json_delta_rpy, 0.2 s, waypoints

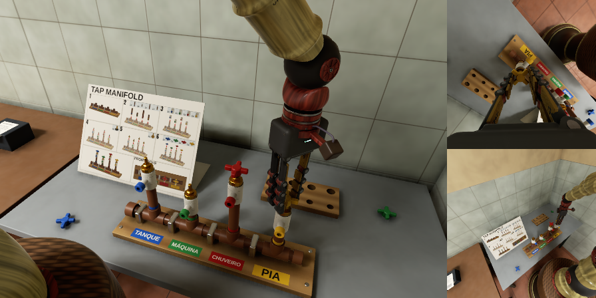R 249 -474 226, -1 0 -100, -43 90 0, 35. Base. Camera -177 -322 638, 82 -4 -57, -4 -100 2

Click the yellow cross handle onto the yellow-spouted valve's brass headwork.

{"arm": {"position": {"x": -0.1, "y": 0.2, "z": 0.6}, "rotation": {"roll": 0.4, "pitch": -0.3, "yaw": 0.0}, "grip": 0.39}}
